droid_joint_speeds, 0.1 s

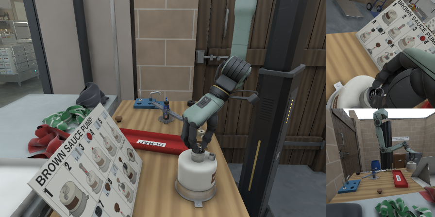R joints -112 3 107 -27 -85 43, -25 474 174, 3 -3 -100, 42 91 -2, 14, tips 20 38 149, 31 71 150, 9 71 150, -14 52 67. Torso joints 778. Base. Camera -317 974 531, 62 -69 -38, -74 -67 1

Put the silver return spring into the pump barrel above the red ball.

[0.00, 0.00, -0.01, 0.00, 0.00, 0.00, 1.00, 0.000, 0.000, 0.000, 0.000, 0.000, 0.000, 0.000, 0.000, 0.000, 0.000, 0.000, 0.000, 0.000, 0.000, 0.000, 0.00]
